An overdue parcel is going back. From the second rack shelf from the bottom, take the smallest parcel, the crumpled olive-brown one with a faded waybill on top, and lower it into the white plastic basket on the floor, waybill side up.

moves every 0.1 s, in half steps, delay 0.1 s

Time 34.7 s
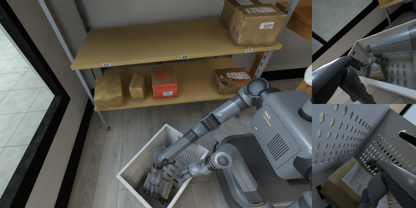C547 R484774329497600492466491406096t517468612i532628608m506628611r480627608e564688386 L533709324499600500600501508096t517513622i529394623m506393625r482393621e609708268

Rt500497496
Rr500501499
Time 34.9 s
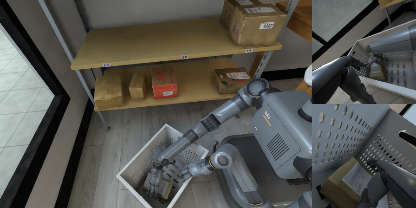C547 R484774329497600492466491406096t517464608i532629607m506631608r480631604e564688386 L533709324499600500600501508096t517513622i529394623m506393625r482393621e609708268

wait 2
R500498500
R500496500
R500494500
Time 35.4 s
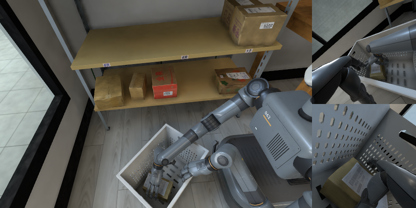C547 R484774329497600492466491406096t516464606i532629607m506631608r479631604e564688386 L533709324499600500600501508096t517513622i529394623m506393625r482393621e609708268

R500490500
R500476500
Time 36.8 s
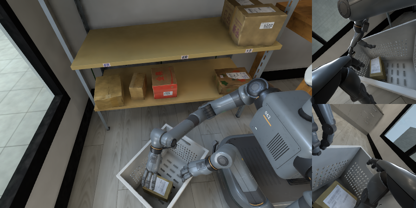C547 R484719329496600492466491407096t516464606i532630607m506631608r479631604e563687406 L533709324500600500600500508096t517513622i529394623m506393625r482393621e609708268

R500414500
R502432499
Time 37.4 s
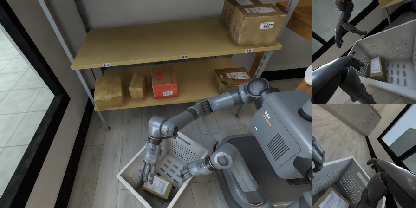C547 R484698329497600492466491407096t516464606i532630607m506631608r479631604e558680407 L533709324499600500600501508096t517513622i529394623m506393625r482393621e609708268

hold
hold
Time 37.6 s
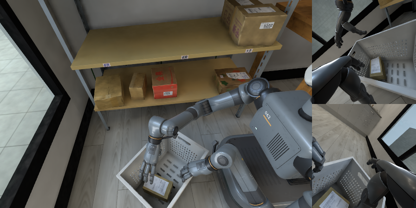C547 R484698329497600492466491407096t516464606i532630607m506631608r479631604e558680407 L533709324499600500600501508096t517513622i529394623m506393625r482393621e609708268

hold
hold
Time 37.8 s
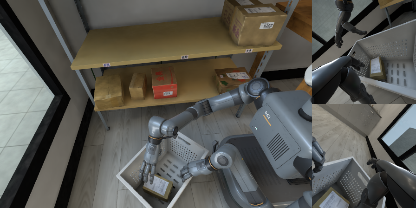C547 R484698329497600492466491407096t516464606i532630607m506631608r479631604e558680407 L533709324499600500600501508096t517513622i529394623m506393625r482393621e609708268

hold
hold
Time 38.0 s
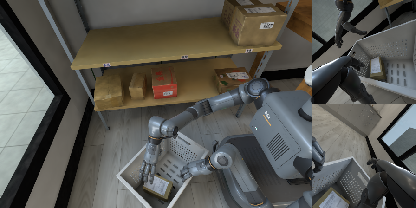C547 R484698329497600492466491407096t516464606i532630607m506631608r479631604e558680407 L533709324499600500600501508096t517513622i529394623m506393625r482393621e609708268

hold
hold
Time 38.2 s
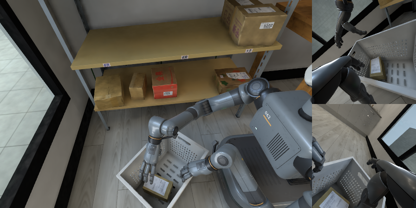C547 R484698329497600492466491407096t516464606i532630607m506631608r479631604e558680407 L533709324499600500600501508096t517513622i529394623m506393625r482393621e609708268

done
